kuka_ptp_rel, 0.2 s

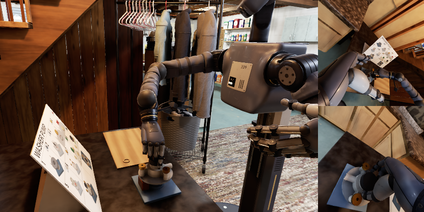R joints 79 13 -98 81 96 -45 -26, 501 102 886, 0 -1 -100, 3 100 -1, 38, tips 15 10 124, 15 84 126, 6 43 74, -10 41 65, -21 39 59. L joints -11 40 63 116 -72 94 -112, 353 407 1144, 22 -97 -11, -88 -25 41, 96, tips 15 12 123, 21 -106 124, 4 -106 125, -13 -107 122, -28 -104 102. Torso joints 709. Base. Camera 696 717 1281, -29 -91 -29, -95 30 3

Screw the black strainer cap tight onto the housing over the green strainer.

R: PTP_REL {A1 -5.81, A2 -3.60, A3 9.87, A4 -9.16, A5 4.86, A6 -14.27, A7 -23.55}
R: GRIP(38.3)
L: PTP_REL {A1 -0.01, A2 -0.03, A3 0.00, A4 -0.03, A5 -0.01, A6 0.01, A7 -0.05}
